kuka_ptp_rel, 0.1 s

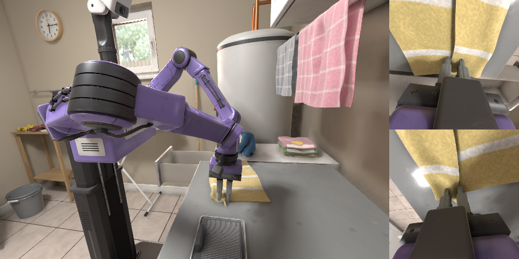R joints 107 34 58 102 -53 -80 -6, 474 -131 869, -7 0 -100, 100 -2 -7, 16. L joints 136 -7 15 101 4 -45 -57, 475 121 869, -7 0 -100, -100 2 7, 17. Torso joints 734. Base. Camera 508 -629 1222, -22 94 -25, 98 21 -6

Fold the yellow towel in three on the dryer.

R: PTP_REL {A1 -0.02, A2 0.01, A3 -0.05, A4 0.11, A5 -0.05, A6 0.06, A7 0.06}
R: GRIP(12.2)
L: PTP_REL {A1 0.16, A2 0.00, A3 0.02, A4 0.31, A5 -0.05, A6 0.19, A7 -0.01}
L: GRIP(12.5)
